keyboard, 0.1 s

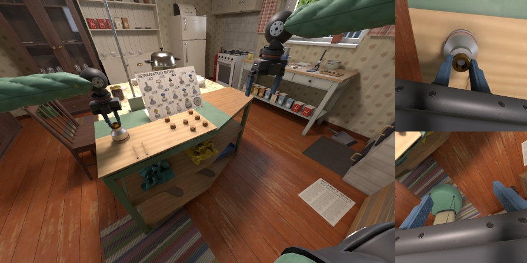R 264 209 536, 0 100 0, 97 0 23, 110. L -409 370 537, 0 100 0, 91 0 42, 30. Camera 1263, 0 62 79, 100 0 0

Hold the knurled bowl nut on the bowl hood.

L> e12 x9
